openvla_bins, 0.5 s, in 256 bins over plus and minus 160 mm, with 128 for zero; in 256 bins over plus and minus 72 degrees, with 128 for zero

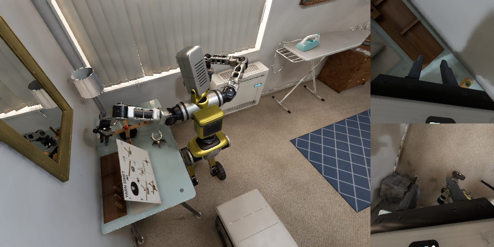R 193 -400 1624, 7 64 76, 89 31 -34, 64. L -590 139 1293, -21 89 41, -83 -38 40, 40. Base. Camera 1947, -7 -64 -76

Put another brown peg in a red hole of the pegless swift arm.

128 128 128 128 128 128 148 131 188 76 125 104 101 92 128 128 128
